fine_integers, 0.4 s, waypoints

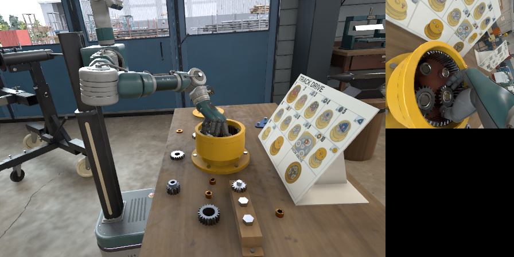R 435 -446 85, -22 -19 -96, 72 -69 -3, 49, tips 15 16 124, 24 80 126, 6 80 125, -10 40 65, -21 39 59. Base. Camera 294 -1157 453, 10 91 -40, 99 -13 -6
43454,-44627,8534,27780,11964,-4250,4898,1484,1645,12420,2372,8048,12550,607,8038,12512,-1030,4046,6492,-2140,3927,5851,0,0,0

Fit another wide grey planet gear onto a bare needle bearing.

43521,-44375,14186,27727,12076,-4238,6733,1489,443,12461,2349,8912,12541,611,8906,12539,-1035,4053,6638,-2141,3921,5947,-1,-8,0
